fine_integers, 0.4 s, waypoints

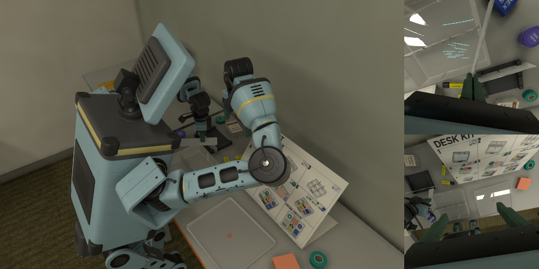R 391 -185 380, 0 0 -100, 0 -100 0, 110. L 394 75 128, 0 0 -100, 54 84 0, 1. Base. Camera -100 -811 1012, 37 67 -65, 85 -53 -6
39109,-18480,38023,31414,3,8,11000,39441,7492,12826,-8849,-30126,12,142,0,0,0

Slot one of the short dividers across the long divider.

39111,-18491,38034,31415,4,11,11000,34247,5235,12393,-1303,-31323,29,2,-10,-4,1
